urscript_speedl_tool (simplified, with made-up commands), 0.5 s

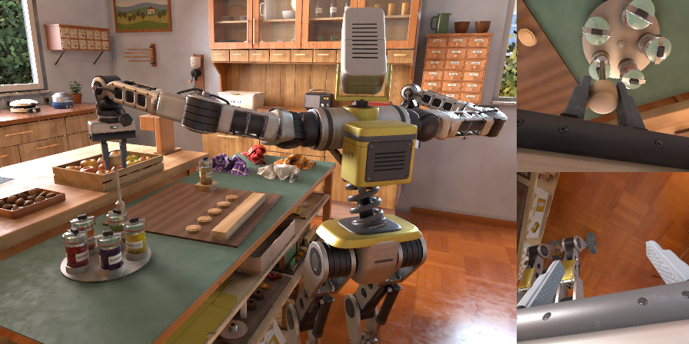R 577 327 1516, 0 100 0, 96 0 28, 110. L -390 283 1048, 0 100 0, -85 0 -53, 33. Base. Camera 555, 0 28 96, 100 -1 0

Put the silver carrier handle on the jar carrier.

right: speedl(in_tool([0.000, 0.000, 0.000, 0.00, 0.00, 0.00]), a=5)
right: rq_move(0)
left: speedl(in_tool([0.034, 0.088, 0.161, 0.01, 0.00, -0.27]), a=5)
left: rq_move(207)
set_base([0.000, 0.000, 0.000])
